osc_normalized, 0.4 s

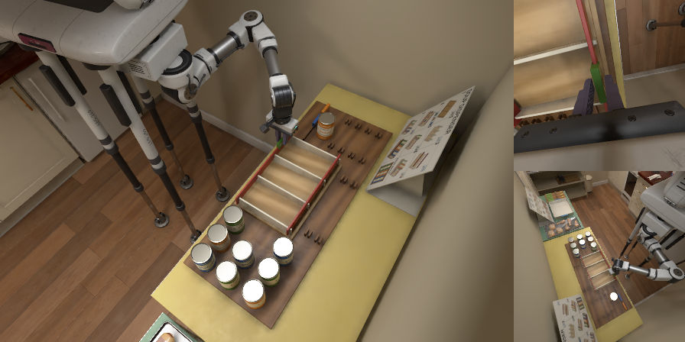R 603 57 102, 0 0 -100, -98 19 0, 19. Base. Camera 905 -682 1093, -28 48 -83, 91 42 -6

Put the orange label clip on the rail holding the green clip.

[-0.001, 0.000, 0.066, 0.000, 0.000, 0.000, 0.57, 0.000, 0.000, 0.000]
